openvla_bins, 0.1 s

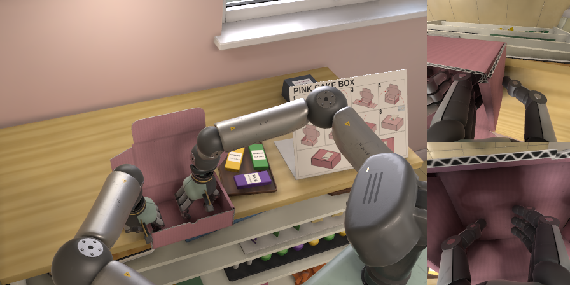R -51 189 1344, -13 66 74, -92 19 -33, 45, tips 0 -32 145, 23 32 146, 0 31 147, -23 31 146. L -186 236 1278, 9 51 85, -94 34 -10, 4, tips 0 14 142, 23 -9 144, 0 -8 145, -23 -7 146. Base. Camera 1920, 3 -75 -67

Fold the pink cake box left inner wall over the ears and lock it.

128 125 125 126 127 129 59 128 131 128 128 125 128 128 125 128 128 125 128 127 128 128 127 125 131 0 128 131 130 128 126 129 128 127 129 128 126 129 128 128 128
